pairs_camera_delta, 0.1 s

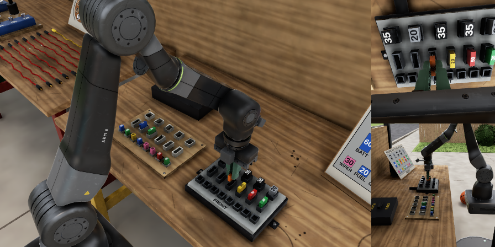R 133 140 927, 1 77 64, 71 45 -54, 8. Base. Camera 795, -1 -77 -64

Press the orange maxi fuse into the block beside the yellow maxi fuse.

position x=+0 y=+11 z=+9 rotation rx=+0.1 ry=+0.0 rz=+0.0 grip=-8 | base forward=+0 left=+0 turn_left=+0.0
